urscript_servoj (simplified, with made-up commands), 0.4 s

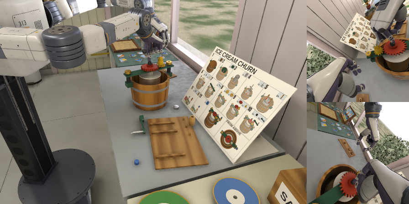R joints 89 8 -85 75 91 -57 -5, 570 142 1003, 1 1 -100, 32 95 2, 0, tips 21 44 80, 18 45 124, 6 44 74, -10 40 66, -22 39 60. L joints 108 66 -107 99 91 -52 10, 588 319 1014, 0 0 -100, -91 41 0, 34, tips 15 -22 124, 24 -71 125, 6 -71 126, -10 -40 66, -22 -39 59. Torso joints 671. Base. Camera 724 -758 1341, -13 84 -53, 99 15 0
right: servoj([1.5619, 0.1330, -1.4880, 1.3067, 1.5924, -0.9884, -0.0863])
right: rq_move(255)
right: set_thumb([0.021, 0.044, 0.080])
right: set_index([0.018, 0.045, 0.124])
right: set_middle([0.006, 0.044, 0.074])
right: set_ring([-0.010, 0.040, 0.066])
right: set_little([-0.022, 0.039, 0.060])
left: servoj([1.8859, 1.1535, -1.8723, 1.7335, 1.5835, -0.8995, 0.1814])
left: rq_move(165)
left: set_thumb([0.015, -0.022, 0.124])
left: set_index([0.024, -0.071, 0.125])
left: set_middle([0.006, -0.071, 0.126])
left: set_ring([-0.010, -0.040, 0.066])
left: set_little([-0.022, -0.039, 0.059])
set_torso([0.671])
set_base([0.000, 0.000, 0.0000])

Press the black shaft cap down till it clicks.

right: servoj([1.5608, 0.1272, -1.4917, 1.2965, 1.5916, -1.0028, -0.0908])
right: set_index([0.016, 0.056, 0.127])
right: set_middle([0.006, 0.043, 0.075])
left: servoj([1.8843, 1.1490, -1.8719, 1.7254, 1.5881, -0.8997, 0.1766])
left: rq_move(164)
left: set_thumb([0.015, -0.022, 0.125])
left: set_little([-0.021, -0.039, 0.059])
